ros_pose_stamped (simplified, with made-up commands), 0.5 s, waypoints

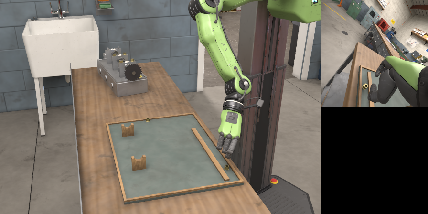R 286 -612 917, -3 -21 -98, 66 -74 14, 13, tips 17 27 106, 17 67 108, 6 43 74, -10 40 66. Base. Camera 974 -1361 1562, -73 53 -43, 59 81 -1
pose: {position: {x: 0.2858, y: -0.6120, z: 0.9172}, orientation: {x: 0.931, y: 0.349, z: -0.049, w: 0.094}}
gripper: {position: 0.0130}
thumb: {thumb_x: 0.0173, thumb_y: 0.0271, thumb_z: 0.1061}
index: {index_x: 0.0174, index_y: 0.0668, index_z: 0.1077}
middle: {middle_x: 0.0061, middle_y: 0.0433, middle_z: 0.0743}
ring: {ring_x: -0.0098, ring_y: 0.0401, ring_z: 0.0657}
base: {forward: 0.0000, left: 0.0000, turn_left: 0.000}

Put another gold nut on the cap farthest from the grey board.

pose: {position: {x: 0.2861, y: -0.6121, z: 0.8994}, orientation: {x: 0.932, y: 0.346, z: -0.055, w: 0.091}}
gripper: {position: 0.0128}
thumb: {thumb_x: 0.0171, thumb_y: 0.0269, thumb_z: 0.1062}
index: {index_x: 0.0174, index_y: 0.0670, index_z: 0.1076}
middle: {middle_x: 0.0061, middle_y: 0.0434, middle_z: 0.0744}
ring: {ring_x: -0.0098, ring_y: 0.0401, ring_z: 0.0658}
base: {forward: -0.0001, left: 0.0000, turn_left: 0.000}
